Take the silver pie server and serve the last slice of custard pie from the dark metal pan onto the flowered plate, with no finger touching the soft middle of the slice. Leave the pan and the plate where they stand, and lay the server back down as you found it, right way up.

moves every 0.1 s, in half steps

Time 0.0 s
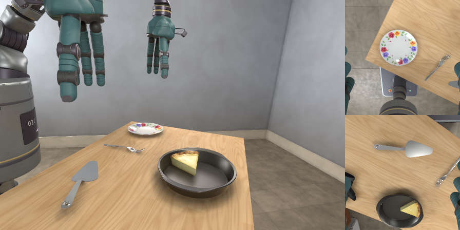C515 R442518380499600500477500597202t500381732i537616735m500616735r463616735e345375375 L486514495500600500522500403202t500620732i537383734m500383734r463383734e378398514

R497496501t500501500i500498500m500498500r500498500 L497496503
Rt500493496i500496500m500496500r500496500 L497496503
R497496503t500514505i500482505m500482505r500482505
Rt500527509i500482505m500482505r500482505
Rt500526510i500482505m500482505r500482505
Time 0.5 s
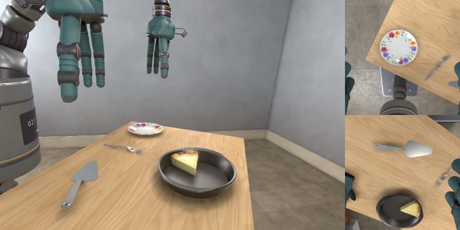C515 R442518380499600500477500597185t500390735i537602738m500602738r463602738e345375375 L486514495500600500522500403202t500620732i537383734m500383734r463383734e378398514

Rt500527508i500482504m500482504r500482504
Rt500527506i500482503m500482503r500482503
Rt500528505i500482503m500482503r500482503
Rt500528503i500482502m500482502r500482502
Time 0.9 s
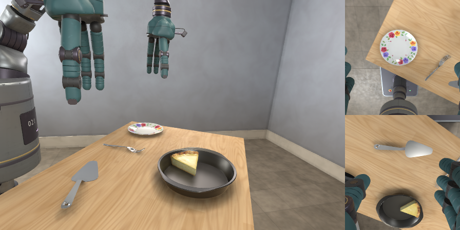C515 R442518380499600500477500597132t500421744i537581743m500581743r463581743e345375375 L486514495500600500522500403202t500620732i537383734m500383734r463383734e378398514

Rt500528501i500482501m500482501r500482501
Rt500528500i500482500m500484500r500484500
Rt500523498i500482499m500488499r500488499
Rt500519497i500482499m500491499r500491499
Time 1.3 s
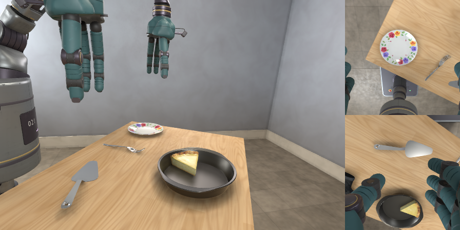C515 R442518380499600500477500597081t500452745i537559743m500561743r463561743e345375375 L486514495500600500522500403202t500620732i537383734m500383734r463383734e378398514

Rt500515496i500482498m500493498r500493498
Rt500513495i500482497m500493498r500493498
Rt500512495i500483497m500494498r500494498
R494494504t500512495i500483496m500494498r500494498
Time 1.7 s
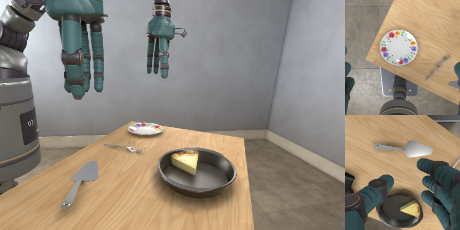C515 R442518380499600500477500597055t500469740i537537740m500553741r463553741e345375375 L486514495500600500522500403202t500620732i537383734m500383734r463383734e378398514

Rt500512494i500483496m500494498r500494498
R495494502t500511494i500483495m500494498r500494498
Rt500509495i500484495m500495498r500495498
Rt500505497i500484494m500495498r500495498
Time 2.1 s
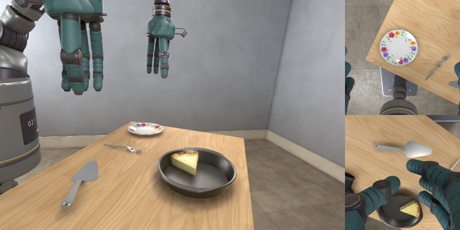C515 R441518380499600500477500597036t500482733i537517735m500546738r463546738e344375375 L486514495500600500522500403202t500620732i537383734m500383734r463383734e378398514

Ri500484493m500495497r500495497
Ri500484492m500495497r500495497 Lt500481508i500510505m500510505r500510505
R497496503i500488494m500496498r500496498 Lt500430517i500535513m500535513r500535513
Ri500491494m500498499r500498499 Lt500379508i500569516m500569516r500569516
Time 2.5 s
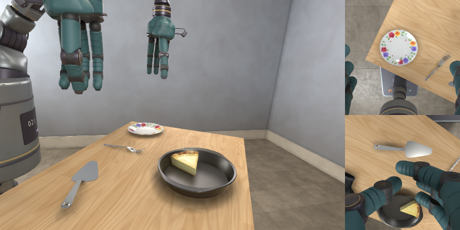C515 R441518380499600500477500597027t500484732i537498726m500540735r463540735e344375375 L486514495500600500522500403179t500601740i537393740m500393740r463393740e378398514

Ri500494495 Lt500346477i500584510m500584510r500584510
Ri500496496 Lt500375462i500572502m500572502r500572502
Ri500497496 Li500542498m500542498r500542498
Ri500497496 Lt500462475i500511499m500512499r500511499
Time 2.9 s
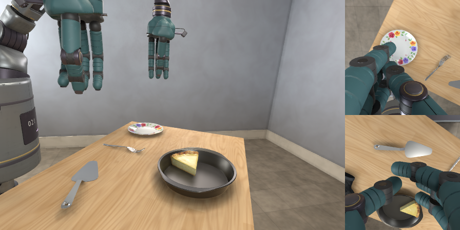C515 R441518380499600500477500597027t500484732i537492721m500539735r463539735e344375375 L486514495500600500522500403000t500473732i537480750m500454752r463480750e378398514

Ri500497496 Lt500478485i500502497m500527495r500502497
Ri500497496 Lt500491491i500508483m500536480r500508483
Ri500497496 Lt500515499i500508452m500538451r500508452
Ri500497496 Lt500530502i500498435m500528434r500498435
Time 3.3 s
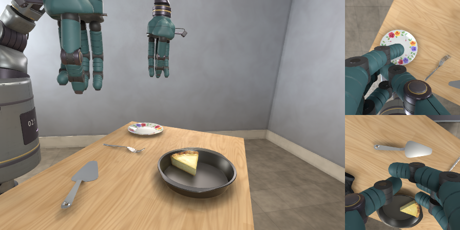C515 R441518380499600500477500597027t500484732i537488716m500539735r463539735e344375375 L486514495500600500522500403000t500469727i537495730m500454742r463495730e378398514

Ri500498497 Lt500532503i500488445m500530436r500488445
Lt500532510m500529450
Lm500508479
Lt500507501i500497496m500498495r500497496
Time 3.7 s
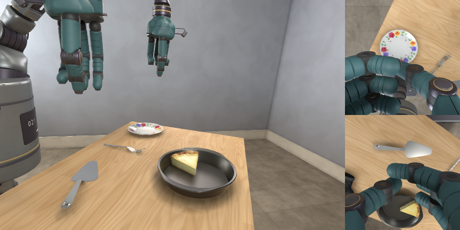C515 R441518380499600500477500597027t500484732i537487713m500539735r463539735e344375375 L486514495500600500522500403000t500499731i537483675m500480681r463483675e378398514

Lt500503500i500499498m500499494r500499498
R497500501500512500500 Lt500501500m500502493
R496506498500526500500 Lt500500501
R497510497500534500500
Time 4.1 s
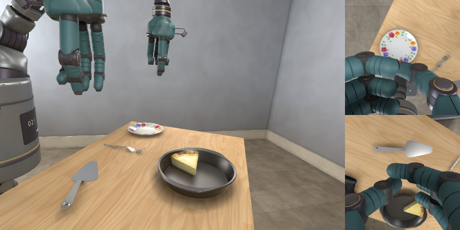C515 R441519380499600500486500599027t500484732i537487713m500539735r463539735e345375375 L486514495500600500522500403000t500501730i537482673m500480675r463482673e378398514

R497510497500536500500 Lm500501499
R496510498499538497500 Lm500501499
R496510498499538497500 Lt500499501
R496508498500536500500
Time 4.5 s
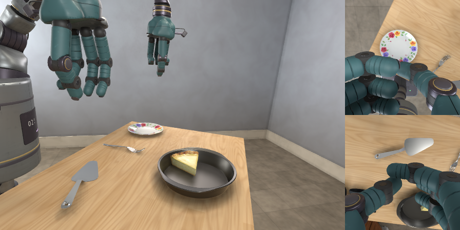C515 R441522379500600500515500599027t500484732i537487713m500539735r463539735e346376375 L486514495500600500522500403000t500501731i537482673m500481674r463482673e378398514

R499510497500536500500 Lm500501499
R499510497500536500500 Lt500499500
R497510497500536500500
R496510498501538498500 Lm500501500
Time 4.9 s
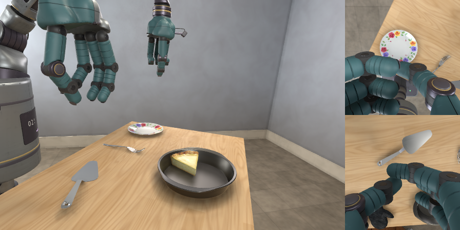C515 R442525378499600500542500591027t500484732i537487713m500539735r463539735e348376375 L486514495500600500522500403000t500500732i537482673m500482673r463482673e378398514

R496510498501538498500
R496510498500536500500
R496510498500536500500
R497510497498536499500
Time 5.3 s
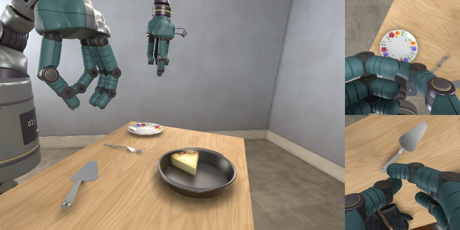C515 R442528377500600501566500575027t500484732i537487713m500539735r463539735e350377375 L486514495500600500522500403000t500500732i537482673m500482673r463482673e378398514

R497510497498536499500
R496510498500536500500
R496508498501536498500
R497508497501536498500
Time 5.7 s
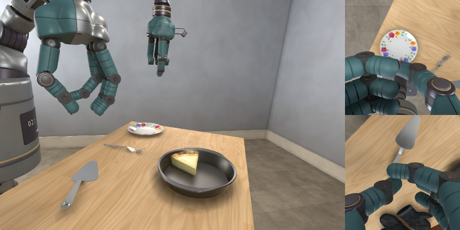C515 R442531376499600500582500557027t500484732i537487713m500539735r463539735e351377375 L486514495500600500522500403000t500500732i537482673m500482673r463482673e378398514

R497510497500536500500
R497510497500538500500
R499510497500538500500
R496510498500536500500
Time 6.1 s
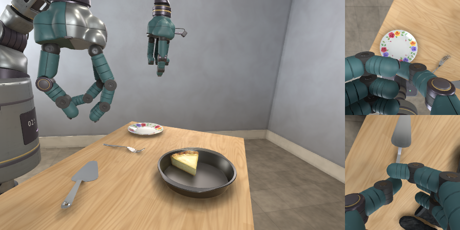C515 R442534375500600500596500527027t500484732i537487713m500539735r463539735e353378375 L486514495500600500522500403000t500500732i537482673m500482673r463482673e378398514

R496510498499536497500
R496510498499536497500
R496510498500536500500
R496510498500536500500
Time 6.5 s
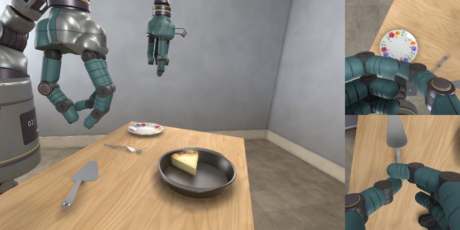C515 R442537374500600500600500499027t500484732i537487713m500539735r463539735e355378376 L486514495500600500522500403000t500500732i537482673m500482673r463482673e378398514

R497510497500536500500
R497510497501536498500
R497510497501538498500
R496510498500538500500
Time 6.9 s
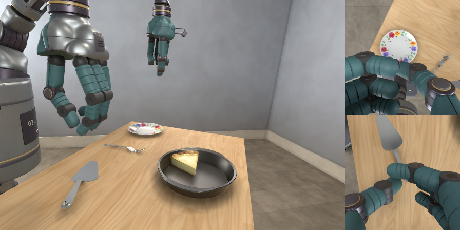C515 R442540373500600500597500475027t500484732i537487713m500539735r463539735e358379376 L486514495500600500522500403000t500500732i537482673m500482673r463482673e378398514

R496510498500536500500
R496510498500536500500
R496510498501536498500
R498504499499524497500
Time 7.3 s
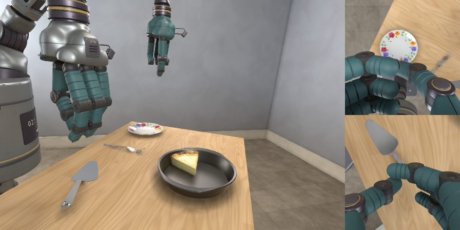C515 R442544372500600500584500445027t500484732i537487713m500539735r463539735e360379377 L486514495500600500522500403000t500500732i537482673m500482673r463482673e378398514

hold
hold
hold
R498502499500514500500
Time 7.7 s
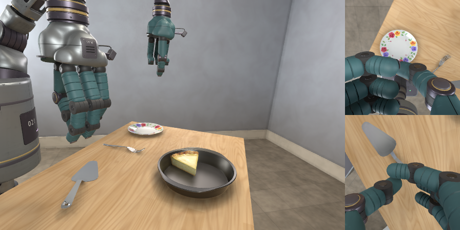C515 R442544372500600500581500442027t500484732i537487713m500539735r463539735e360379377 L486514495500600500522500403000t500500732i537482673m500482673r463482673e378398514

R497510497500532500500
R497512497500538500500
R498510499500538500500
R496508498500536500500
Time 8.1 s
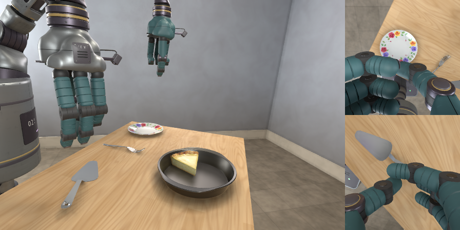C515 R442547371500600500564500423027t500484732i537487713m500539735r463539735e363380378 L486514495500600500522500403000t500500732i537482673m500482673r463482673e378398514

R496510498501536498500
R496510498501538498500
R497510497500538500500
R499510497500536500500
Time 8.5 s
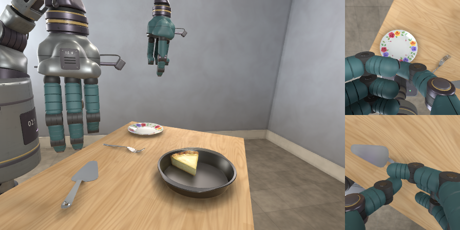C515 R442550370500600500539500408027t500484732i537487713m500539735r463539735e365381379 L486514495500600500522500403000t500500732i537482673m500482673r463482673e378398514

R499510497498536499500
R496510498499536497500
R496508498501536498500
R496510498500536500500
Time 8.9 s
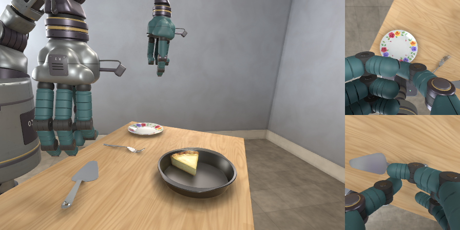C515 R442553369500600500512500401027t500484732i537487713m500539735r463539735e368381381 L486514495500600500522500403000t500500732i537482673m500482673r463482673e378398514

R497510497500536500500
R497510497498536499500
R497510497499538497500
R496510498501538498500
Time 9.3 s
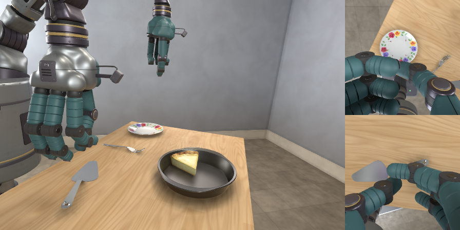C515 R442556368500600500483500401027t500484732i537487713m500539735r463539735e371382383 L486514495500600500522500403000t500500732i537482673m500482673r463482673e378398514

R496510498500536500500
R499510497500536500500
R499510497500536500500
R497510497498536499500
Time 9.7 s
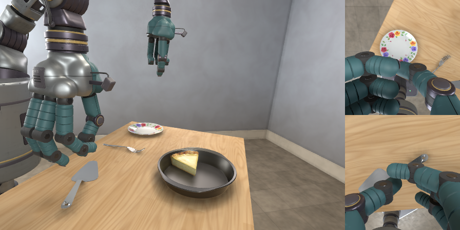C515 R442559367500600500456500410027t500484732i537487713m500539735r463539735e375384385 L486514495500600500522500403000t500500732i537482673m500482673r463482673e378398514

R496510498498536499500
R496512498498536499500
R496514498501536498500
R496514498501538498500
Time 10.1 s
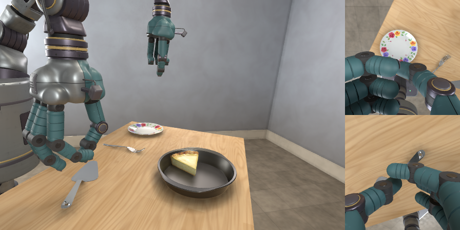C515 R442563366500600500433500426027t500484732i537487713m500539735r463539735e379385388 L486514495500600500522500403000t500500732i537482673m500482673r463482673e378398514

R497514497500538500500
R498516499498536499500
R500520500498536499500
R497522501498536499500
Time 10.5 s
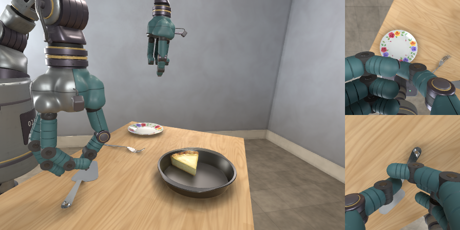C515 R442567366500600500414500448027t500484732i537487713m500539735r463539735e384387391 L486514495500600500522500403000t500500732i537482673m500482673r463482673e378398514

R496522500500536500500
R497524501501536498500
R497528501501536498500
R497526501498532499500
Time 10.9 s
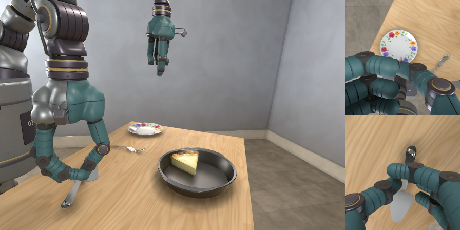C515 R442574366500600500403500474027t500484732i537487713m500539735r463539735e390391394 L486514495500600500522500403000t500500732i537482673m500482673r463482673e378398514

R497518501498526499500
R497506503
hold
R497496501501500498500
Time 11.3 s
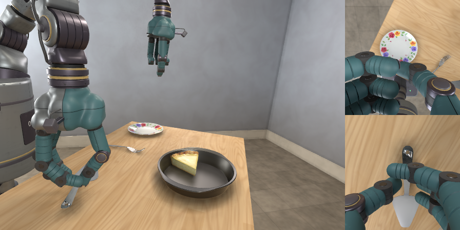C515 R442577366500600500401500486027t500484732i537487713m500539735r463539735e393393396 L486514495500600500522500403000t500500732i537482673m500482673r463482673e378398514

hold
R497496501500500500500
R497498501
R499516502
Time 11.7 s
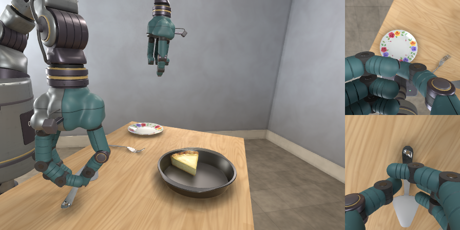C515 R442577366500600500401500486027t500484732i537487713m500539735r463539735e393393395 L486514495500600500522500403000t500500732i537482673m500482673r463482673e378398514

R499534502
R499540502
R497534503
R497522503
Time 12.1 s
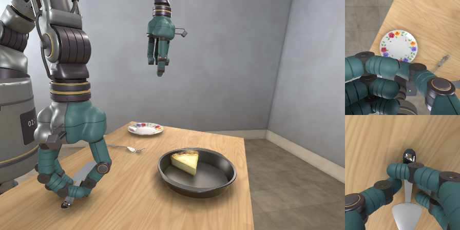C515 R442585366499600500401499486027t500484732i537487713m500539735r463539735e399399394 L486514495500600500522500403000t500500732i537482673m500482673r463482673e378398514

R495514502
R495520502
R495526502t500499501
hold
